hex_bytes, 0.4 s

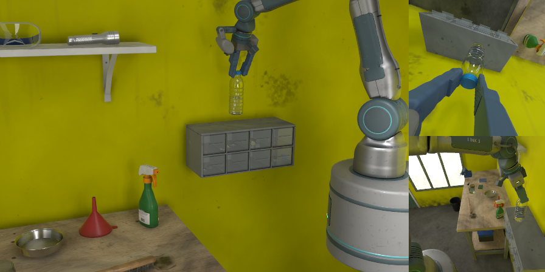R 108 223 1797, -16 92 36, -92 -1 -39, 30. Camera 750, 0 25 97, 100 -1 0

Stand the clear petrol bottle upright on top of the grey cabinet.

6FE663A0A800800800FFF
